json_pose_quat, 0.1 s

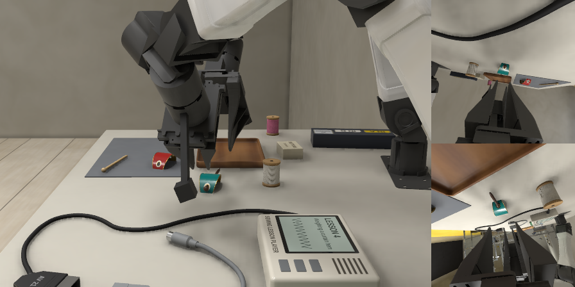R 396 -197 65, 5 74 -67, -99 11 5, 48. L 404 -87 63, -6 -77 -64, 100 -6 -3, 22. Camera 259 672 297, 15 -96 -25, -99 -16 0
{"right": {"position": [0.396, -0.197, 0.065], "rotation": [0.287, -0.601, 0.688, 0.288], "gripper": 0.048}, "left": {"position": [0.404, -0.087, 0.063], "rotation": [0.283, 0.655, 0.625, -0.316], "gripper": 0.022}}

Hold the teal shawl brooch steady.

{"right": {"position": [0.398, -0.196, 0.064], "rotation": [0.293, -0.620, 0.671, 0.282]}}
